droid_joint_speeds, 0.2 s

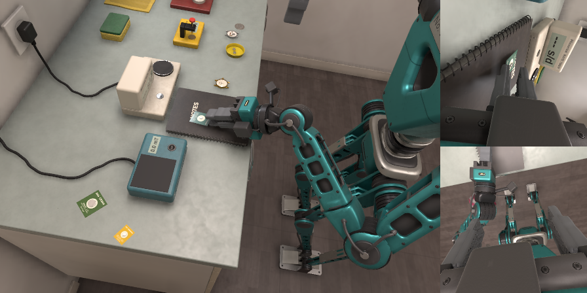R joints 132 5 -101 73 -49 97 -114, 409 26 336, 0 0 -100, 0 -100 0, 94. L joints 19 23 -38 117 -3 -63 126, 522 87 40, 86 -21 -47, 46 -11 88, 13. Torso joints 227. Camera 491 556 626, 0 -55 -83, -98 -15 9

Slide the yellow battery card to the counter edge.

[0.00, -0.01, 0.00, -0.02, 0.00, 0.01, -0.01, 0.00, 0.23, 0.01, 0.14, 0.15, 0.08, -0.56, 0.08, 0.79, -0.004]
